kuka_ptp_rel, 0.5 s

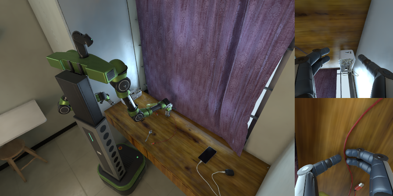R joints 23 5 79 21 -52 144, 519 -377 1, -4 0 -100, -100 -8 4, 9, tips 0 -14 129, 12 12 131, -12 12 131. L joints -31 -44 134 -51 -77 -66, 304 211 141, 46 -8 -89, 37 92 11, 70, tips 0 44 144, 12 -43 145, -12 -43 145. Torso joints 684. Base. Camera -585 -914 1279, 63 45 -64, 52 -85 -9

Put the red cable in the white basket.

R: PTP_REL {A1 0.05, A2 -0.04, A3 -0.09, A4 0.06, A5 0.10, A6 -0.11}
R: GRIP(0.0)
R: SET_thumb({thumb_x 0.0, thumb_y 7.2, thumb_z -0.5})
R: SET_index({index_x 0.0, index_y -7.0, index_z 0.1})
R: SET_middle({middle_x 0.0, middle_y -6.9, middle_z 0.1})
L: GRIP(69.9)
